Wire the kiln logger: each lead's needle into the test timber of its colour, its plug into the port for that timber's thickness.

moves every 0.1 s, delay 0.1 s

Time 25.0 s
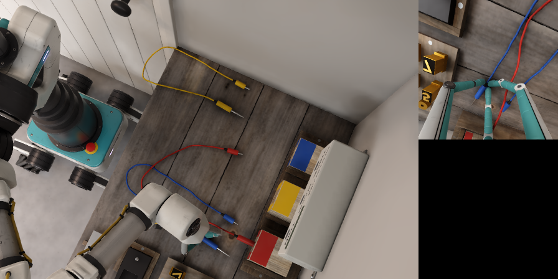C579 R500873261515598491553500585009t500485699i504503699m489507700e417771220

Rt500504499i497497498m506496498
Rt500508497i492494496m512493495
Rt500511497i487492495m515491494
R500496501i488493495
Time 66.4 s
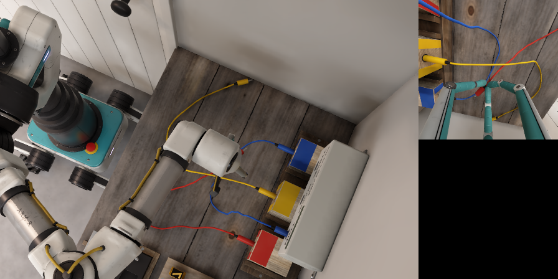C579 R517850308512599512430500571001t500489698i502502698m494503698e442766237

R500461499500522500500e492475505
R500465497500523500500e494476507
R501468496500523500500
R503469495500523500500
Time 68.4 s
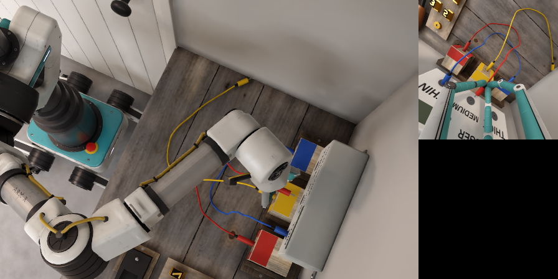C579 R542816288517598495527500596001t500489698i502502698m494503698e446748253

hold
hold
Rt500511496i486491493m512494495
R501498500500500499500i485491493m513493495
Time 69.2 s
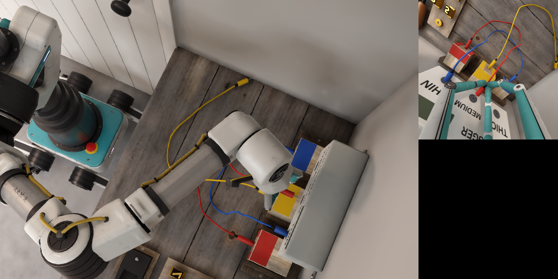C579 R544816287519598495527500596001t500489698i502502698m494503698e446749253

R506499499
R506499498
R506499498499500499500
R505499499498499497500
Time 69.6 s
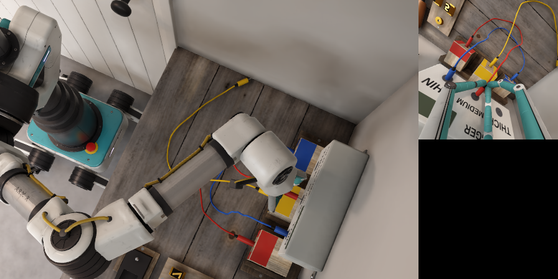C579 R546816286519598495527500596001t500489698i502502698m495503698e448750253

R504498499t500513495i483489491m514492493
R503498499499500497500t500515494i480488490m517491492
Rt500517494i478486489m519489491
Ri478486488
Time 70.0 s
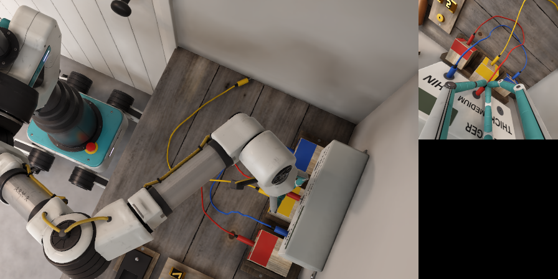C579 R547816286522597493527500596001t500489698i502502698m494503698e447750253

hold
Rt500517493
R502499500499500498500
R504499499498500497500
R506499498498500495500
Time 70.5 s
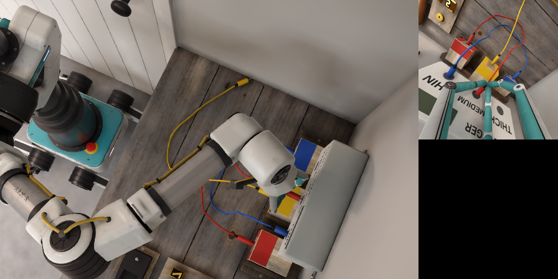C579 R547816286524597493527501596000t500489698i502502698m495503698e447749252

R507499497497500494500
R509499496
R511499494t500517494
R512499494
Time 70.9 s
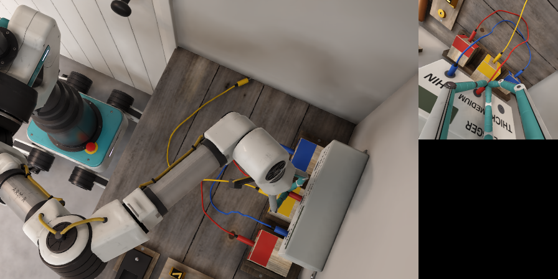C579 R549816285528596491527502596000t500490698i504503699m496503697e446750252

R512499495
R511499496i474485487
R511500496
hold
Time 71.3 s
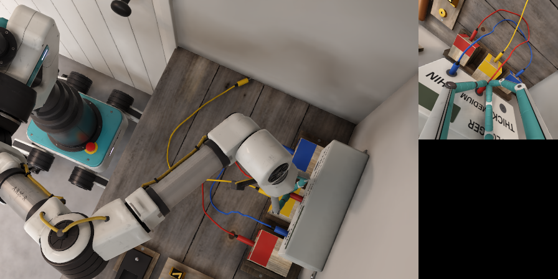C579 R549816284527596491527502596001t500490698i506504700m499503697e447750252

hold
R505500499e496497498
R500500501t500516494i474485487m514489492
R498500502t500510496i483490491m507493495
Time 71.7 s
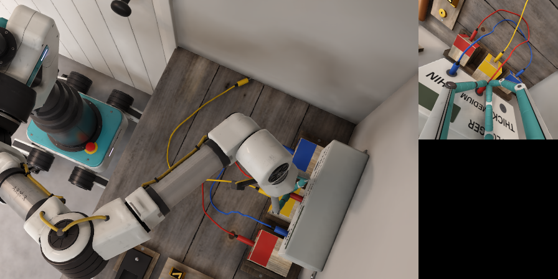C579 R549816284528596491527502596000t500490698i506503700m499503697e447749252

R496500502t500498500i499499497m494501500
R495500502t500490502i511506500m485507503
R494499503500500499500t500489502i514507500m485507503
R493499503t500491502i515507502m486506504
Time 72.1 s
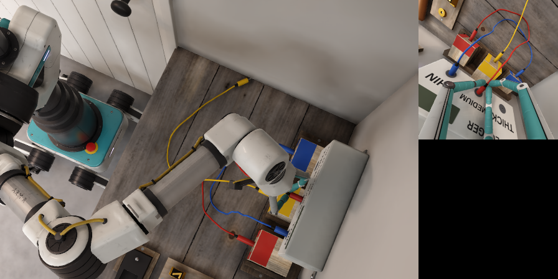C579 R548816285528595490527502596021t500482699i514508699m486509699e445749251

R491497505t500497501i505503501m495502501
R487492507
R483485509t500501500i498499500m501500500
R476478515
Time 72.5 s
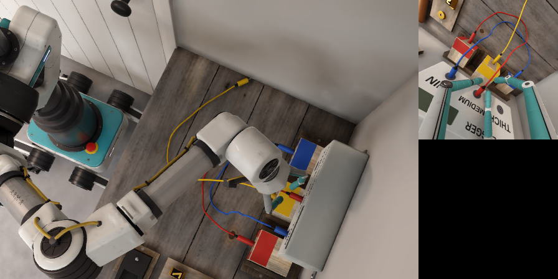C579 R545814286529595491527501596030t500479700i519511700m481511700e442747249

R470475522e484483499
R464476533500498500500e484481501
R461479542501497500500e485482502
R461485551502493500500e488487501
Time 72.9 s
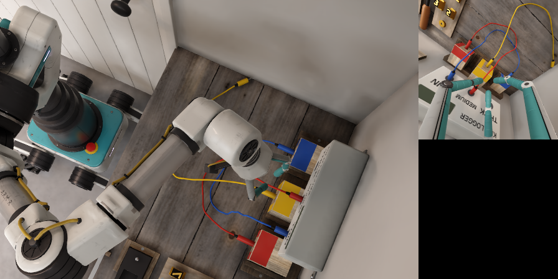C579 R533806296530595491526501597029t500479700i518511700m482511700e436740249

R462492555504490500500e492491501
R465499558505487500500e495495500
R467502558506486500500e499499500
R471507560506484500500e504503501
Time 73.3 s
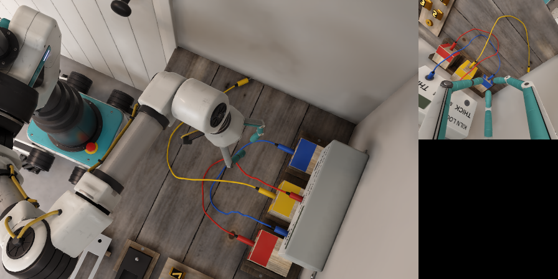C579 R522805313531595498515497599029t500479700i518511700m482511700e434737250

R476513559507483500500e509507502
R484522559507481499500
R492529557507481499500
R501538552507481499500
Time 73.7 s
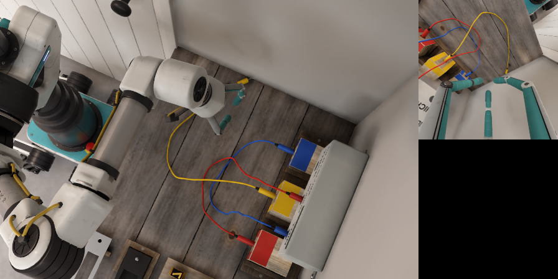C579 R514812336530594514491489599029t500479700i518510700m482511700e439740252

R509543548507482499500e532531507
R515548542507483499500e531535505
R517551539507483499500e532538508
R516555534506484499500e530542506
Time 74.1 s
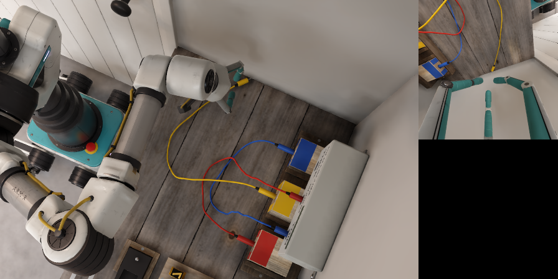C579 R518828352526593527470481594029t500479700i518510700m482511700e450751255

R514558529506486499500
R510558521505489499500
R506556516504492499500e517537502
R503550509
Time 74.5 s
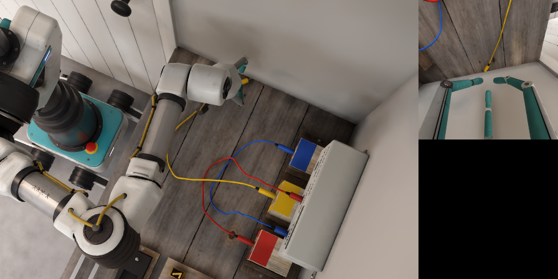C579 R521848361522591536457476587029t500479700i518510700m482511700e459766257

R501543505
R500535502500500499500
R499526501
R499515501
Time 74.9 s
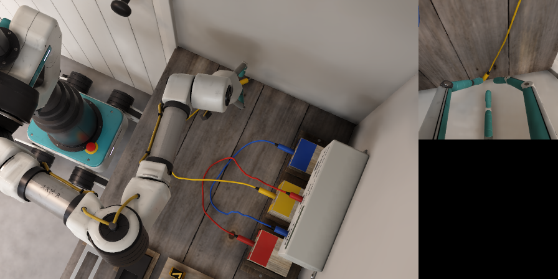C579 R522861362522590537455475586029t500479700i518510700m482511700e462773258

hold
hold
hold
R499508505
R500516509500501500500
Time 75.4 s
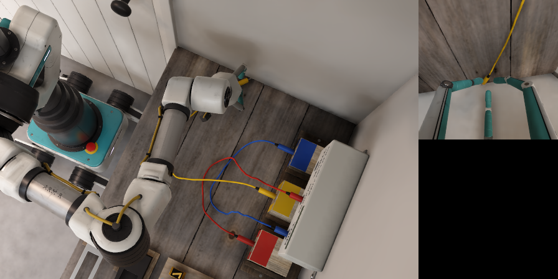C579 R522863362523590537455476586029t500479700i518510700m482511700e462774258

R500523511
R500523509e507511508
R499517505e504509504
R499510502
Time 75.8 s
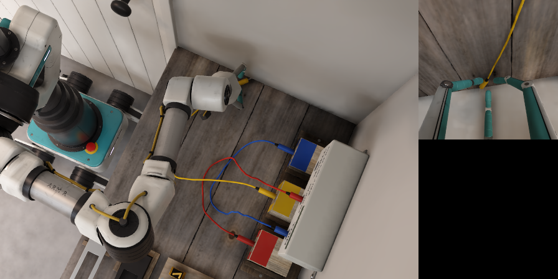C579 R522871365523590537456475586029t500479700i518510700m482511700e464778261

R500506501
R499506501t500499500
R499506502
R499506502t500503501i496497500m505497500
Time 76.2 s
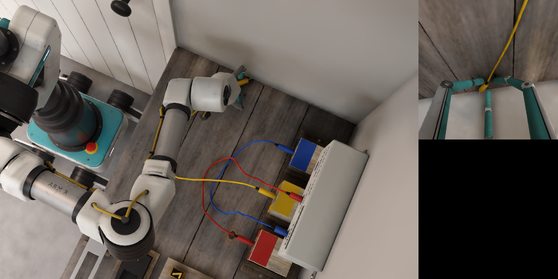C579 R522872365523590537456476586027t500481699i518511699m482511700e465779261

hold
Ri496497500m505497500
Rt500503501i496497500m505497500
Rt500503501m505497500
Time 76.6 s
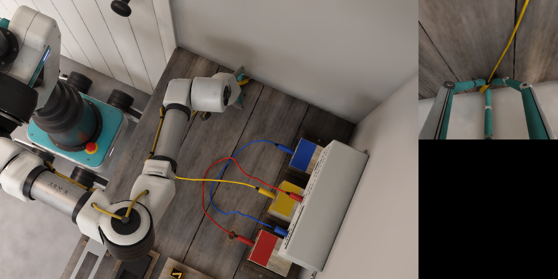C579 R522872365524590537456476587016t500486699i513508699m487508700e465779261

Rt500503500i496497500m501499499
Rt500497501i496497500
Ri496498500
Rt500499501i500499500
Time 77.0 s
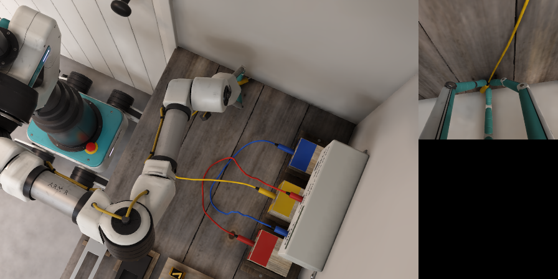C579 R522872365524590537456476587011t500489699i509505699m488508700e465779261

Rt500503499i496497498m506496498
Rt500506499i494496497m509494497
hold
R498501502t500505499i493495497m508493497
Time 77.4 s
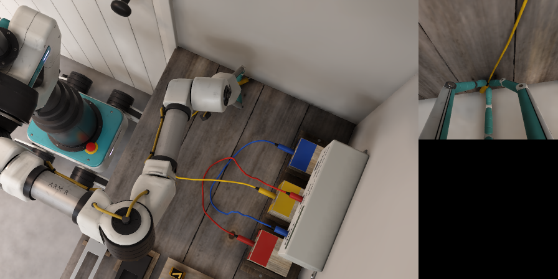C579 R522872365523590537456476586007t500489698i506504698m492507699e465779261

R498496502t500507498i492494496m509492496
R497489500t500508498i491493496m510492496
R496478496
R494468490t500506498i496497498m505494497
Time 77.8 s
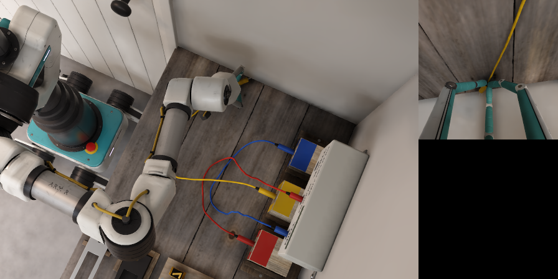C579 R522871365523590537456475586000t500491698i503502697m495505698e464778260

R492461485t500505499i493497498m506496498
R492466485t500506498i492496497m508495497e485478486
R494479491499500500500t500501502i500501503m501499502e490485491
R497492497t500502501i499501502
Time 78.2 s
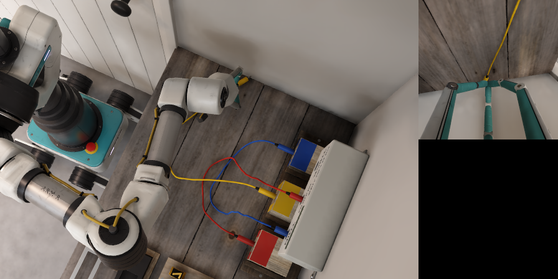C579 R520859360523590537456475586000t500493698i504501698m495503698e459770255

Rt500503501i498500501m503498501
Rt500502499m503499499
R500501503499499499500t500502499i497498498m504498498
R502506507496495498500t500497499i502501499m499501498
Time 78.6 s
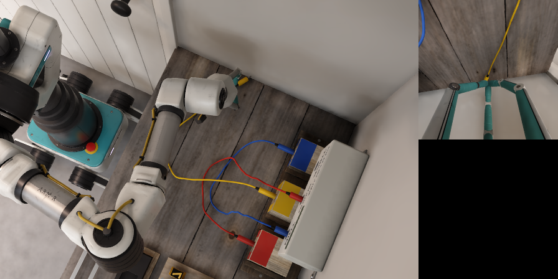C579 R519858359523590537456476587000t500493700i505503700m494503700e459770255

R505511511493491496500t500490500i509505500m492505500
R506513513493490496500t500487500i513508500m488507500
R505511512494492497500
R503507508
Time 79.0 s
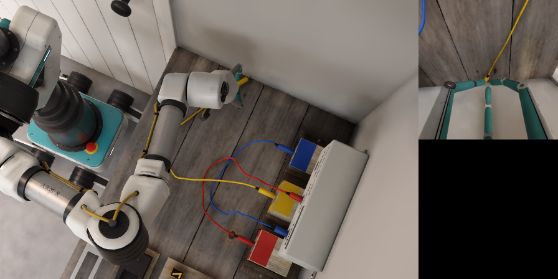C579 R521861362523591533448483584018t500483699i513507700m487507700e462770260

R501502504498498499500
hold
hold
hold
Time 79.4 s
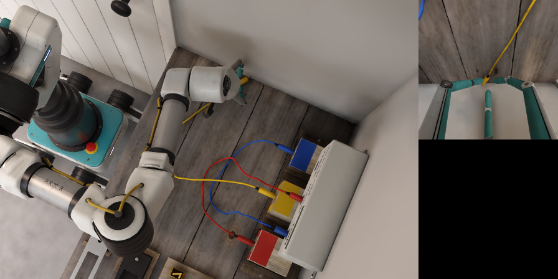C579 R522863363524592531445486582028t500479699i518511699m482510700e464771263

R500508504
R501517506501499500500
R501523507
R501523505
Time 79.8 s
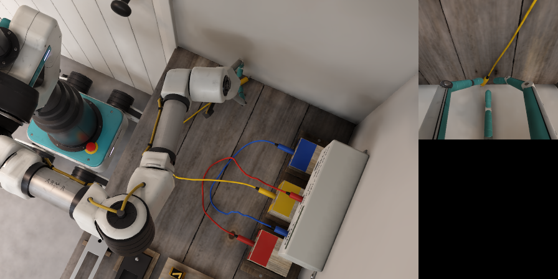C579 R522866365523592532444486582028t500479699i518511699m482510700e464772263

R500516503
R500510502e502505502
R500505501
R500505501t500503500i499499501m502498500
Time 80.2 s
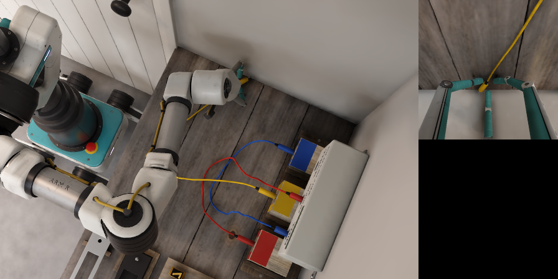C579 R522872365523592532444485582028t500479699i517511699m482510700e466776264

R499505501t500505500i498497501m504497500
R500505501m504498500
Rt500504500i498497501m505498500
Rt500504500i498497501m505498500
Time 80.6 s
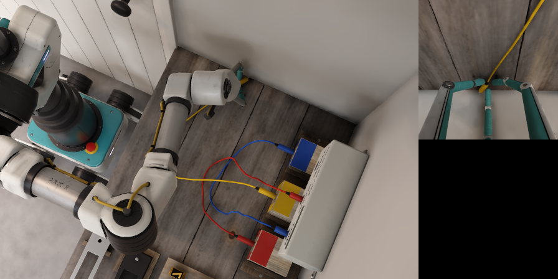C579 R522872365524592532444485582018t500485699i512509699m487508700e466777264

Rt500504500i498497501m504497500
Rt500500501i498497501m500499500
Rt500498501i498496501
Ri497496500
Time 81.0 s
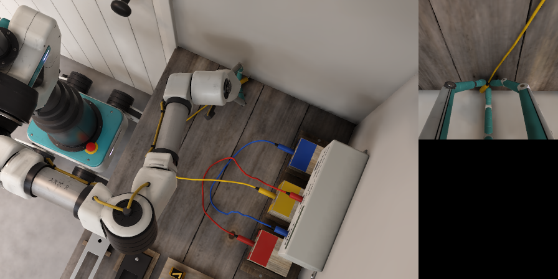C579 R522872365524592532444486582012t500487699i508507699m488507700e466777264

Rt500498500i497496500
Ri500499500
Rt500504499i496497498m506496498
Rt500508498i492495496m512494495
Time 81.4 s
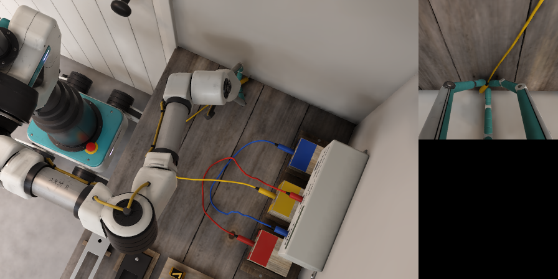C579 R522873365524592532444486582009t500487698i506504699m489507700e466777264

Rt500511497i488492494m515492494
R498503502
Rm510492496
hold
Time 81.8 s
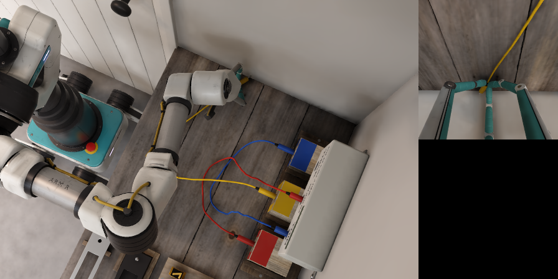C579 R522873365524592532444486582004t500488698i503503698m494506698e466777264

R495502500498499501500
R491501497497499501500
R486501495493499503500
R482500492490500505500
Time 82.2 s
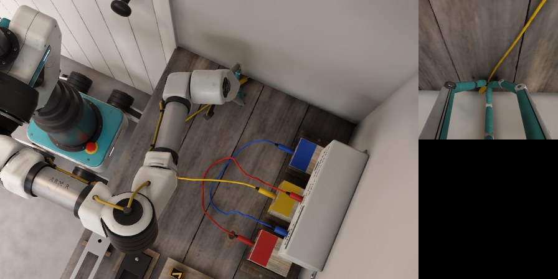C579 R520873364523593530443488582003t500489698i503503698m493506698e466775265

R481500492486499506500t500507498i493494497m508493497
R481500492485499506500t500504499i496496498m505495498
R484501493487499506500
R487500494490500505500t500505499
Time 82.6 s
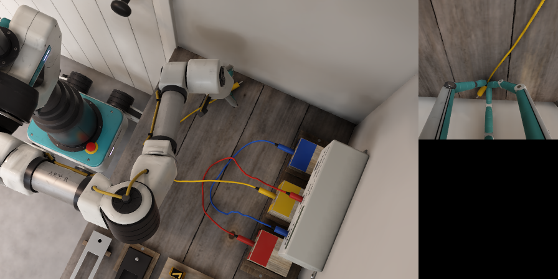C579 R514873360517597515443497582003t500489698i502502697m493506698e467769271

R492497496
R495491498
R497481499i495497499e495487498
R498473500i496498499
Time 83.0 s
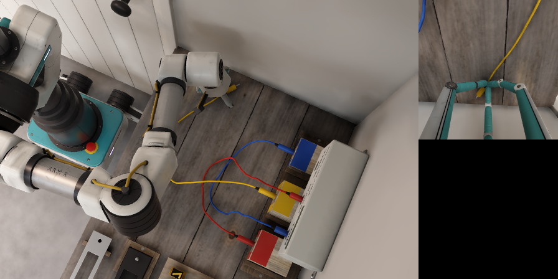C579 R512872358514598510443500582000t500492698i503500697m494504698e467768273

R498465501t500501500i496499499m504498499
R498462501t500498502i501502502m499501502
R499472501t500501502i499500502m502499502
R499485501t500503501i499500501
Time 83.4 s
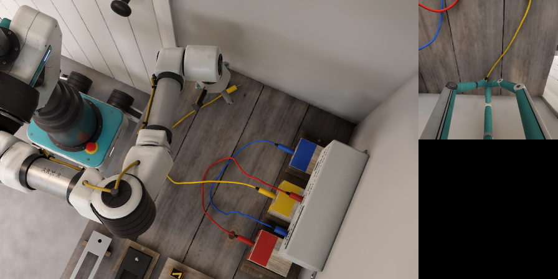C579 R512859358515598510443500582002t500490700i504502700m493504700e464760271

Rt500505500m505497500
Rt500502499i497499499m503498499
R501501501500501500500t500502499m504498498
R505506501500504500500t500497499i501501499m499501498
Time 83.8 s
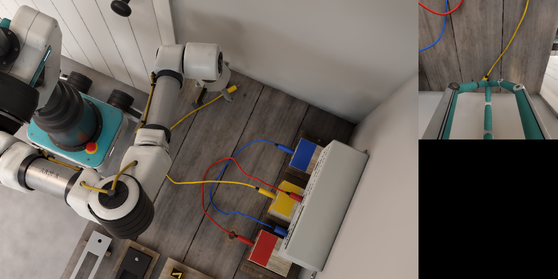C579 R512858358514598510444500583000t500492700i504502700m494503701e464760271

R508512501499506500500t500491500i510506500m492505499
R510514501499506500500t500488500i514508500m489507500
R508512501499505500500m490506500
R505506501
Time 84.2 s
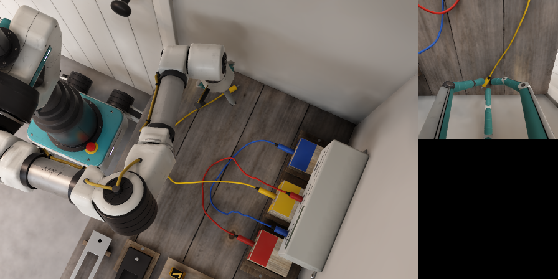C579 R514862358514599509449500586022t500482700i515508700m485509700e465762273

hold
R500500501
hold
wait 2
R497508503
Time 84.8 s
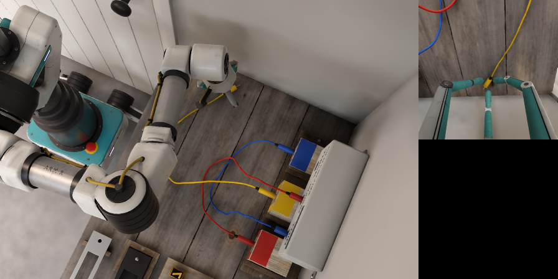C579 R515863358515599508450500587028t500480700i518510700m482511699e466763274

R496516506501499500500
R495523506
R496523505e505511503
R497517503e504508504
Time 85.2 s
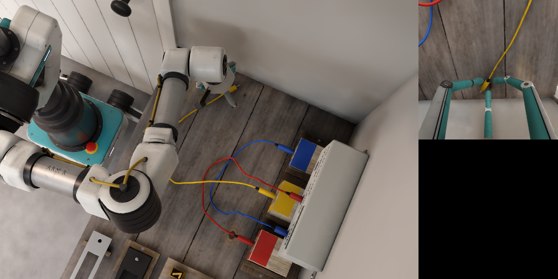C579 R514870359514599509449499586028t500480700i518510700m482511699e467767274

R498510502
R500505502
R500505501
R500505501i501501500
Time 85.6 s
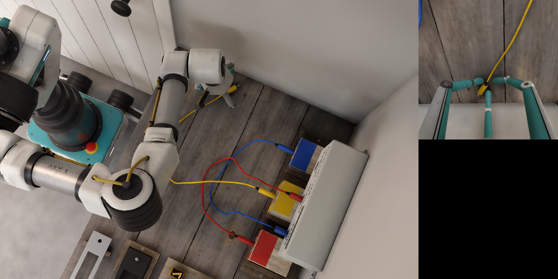C579 R514872360515598509449499586028t500480700i517509699m482511699e468767275

Rt500503500i498500501m502499500
Rt500505500i498499501m504498500
Rt500505500m504498500
Rt500505500i498499502m504498500
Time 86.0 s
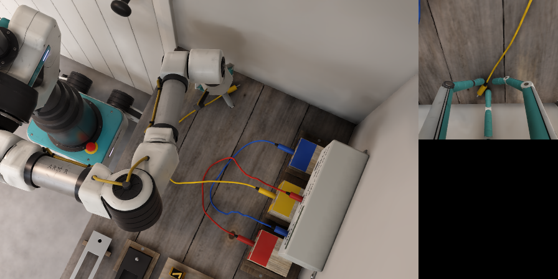C579 R513873360514599509449499586021t500484700i515508698m484509699e468768275

Rt500505500m504498500
Rt500505500i499499502m504498500
Rt500506500i498499501m504497500
R500503501t500500499i498499501m499500500
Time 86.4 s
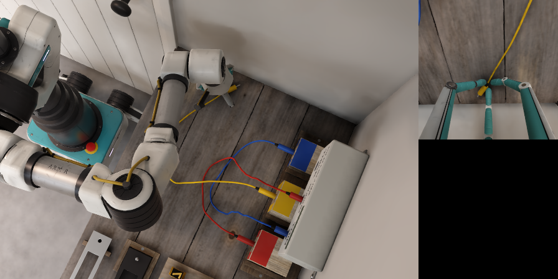C579 R514873360515598509449499586013t500488700i511507699m488508700e468768275

Ri498498501
Rt500499500i498498501
Ri498499501
Rt500499500i498499501m500499500
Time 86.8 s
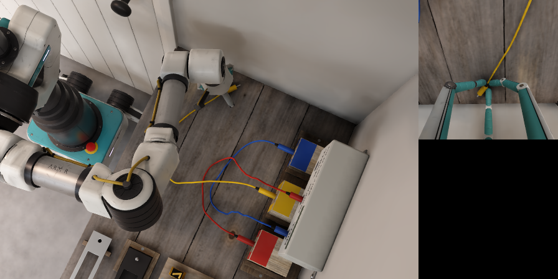C579 R514873360515598509449499586011t500488699i507505699m487508700e468768275

Rt500499500i498498501
Ri498498501
Ri498498501
Ri497498501
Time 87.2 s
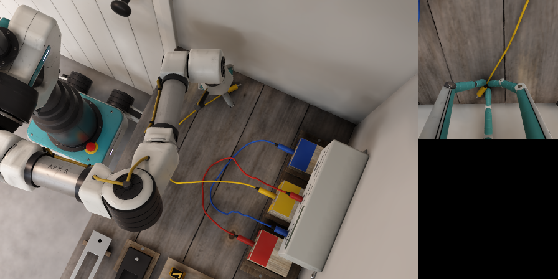C579 R514873360515598509449499586009t500487699i504503699m487508700e468768275

hold
Rt500503499i497498499m505497498
Rt500508498i492495496m511494496
Rt500511496i488492494m514491494
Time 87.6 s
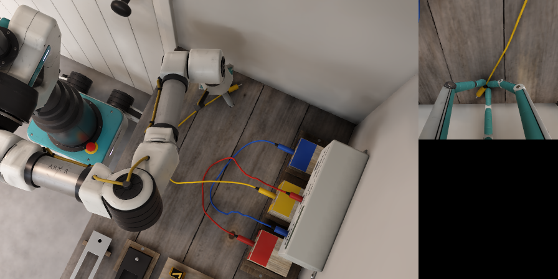C579 R514873360515598509449500586004t500488699i502503699m491505698e468768275

R500501501
R500497501
R499491501m508495497
R499481500t500508498i491494496m506496498
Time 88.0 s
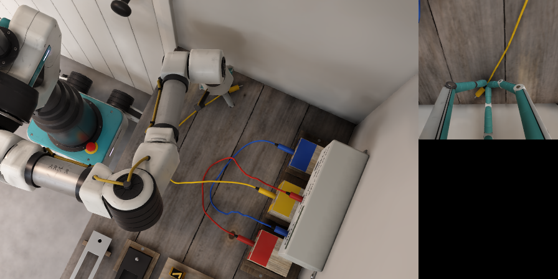C579 R514872360515598509449499586001t500489698i502502698m494504697e468768275

R498472498t500506499i493495497m504498499
R496464495
R495463492m505497498
R496471494t500507498i492494496e490483493
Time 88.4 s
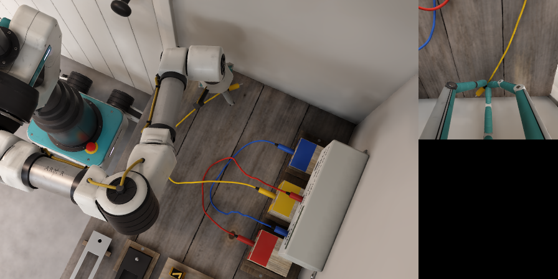C579 R513862358515598509449499586002t500490699i502503699m493504698e465762272

Rm506496498e495492496
hold
hold
hold
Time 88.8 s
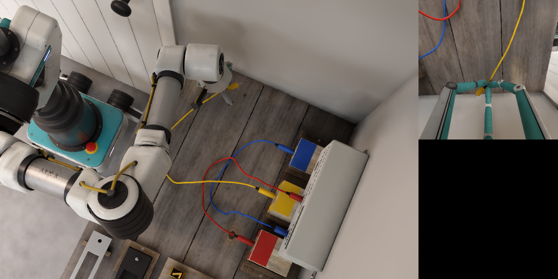C579 R513858357515598509449499586001t500490699i502503699m493504698e464760271

hold
hold
R500500501
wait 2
R499488501500501500500t500509496i488491494m510494496
R499474501500502499500t500510496i487491494
R501458498500506499500e489478499
